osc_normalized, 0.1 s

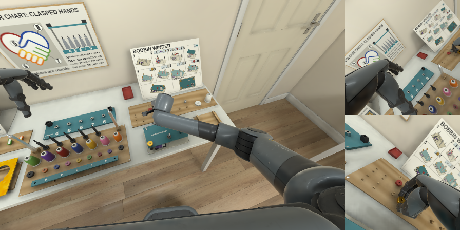R 624 35 22, 0 0 -100, 97 24 0, 15, tips 17 32 123, 25 65 124, 6 64 124, -14 43 56. L 480 400 324, 0 1 -100, -100 -1 0, 96, tips 17 13 122, 29 -106 123, 6 -107 125, -18 -107 121. Base. Head -5 52. Camera 125 -6 646, 61 -5 -79, -9 -100 0

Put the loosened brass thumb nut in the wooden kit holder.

[0.000, 0.000, 0.000, 0.000, 0.000, 0.000, 0.99, -0.007, -0.044, 0.018, 0.000, 0.019, 0.006, 0.000, 0.025, 0.008, 0.000, 0.000, 0.000, 0.000, 0.000, 0.000, 0.000, 0.000, 0.000, -1.00, 0.000, 0.000, 0.000, 0.000, 0.000, 0.000, 0.000, 0.000, 0.000, 0.000, 0.000, 0.000, 0.000, 0.000, 0.000, 0.000, 0.000]
